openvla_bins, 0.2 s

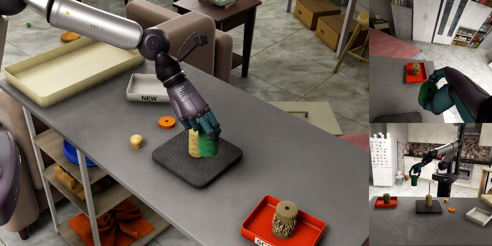R 58 8 1066, 36 65 67, 37 56 -74, 44, tips 15 17 124, 24 75 125, 7 76 125, -10 42 56, -22 42 51. Base. Camera 889, 0 -80 -60

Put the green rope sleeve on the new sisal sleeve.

125 91 130 129 117 121 76 128 128 128 128 128 128 128 128 128 128 128 128 128 128 128 128 128 128
